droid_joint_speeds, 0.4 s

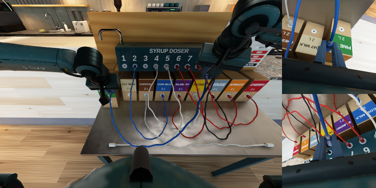R joints 113 55 -84 122 -96 106 -92, 432 -252 1119, 45 -23 -87, 44 90 -1, 14. L joints 117 42 -107 124 -104 77 -93, 456 141 1020, 50 3 -87, -6 100 0, 15. Torso joints 366. Base. Head 0 41. Camera 113 0 1302, 75 0 -66, 0 -100 0

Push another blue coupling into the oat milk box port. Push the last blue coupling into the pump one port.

[-0.05, -0.53, 0.01, -0.39, -0.04, -0.17, -0.22, 1.00, -0.48, -0.24, -0.26, -0.28, -0.59, -0.36, 0.12, 1.00, 0.000, 0.000, 0.000, 0.000, 0.00, 0.00]
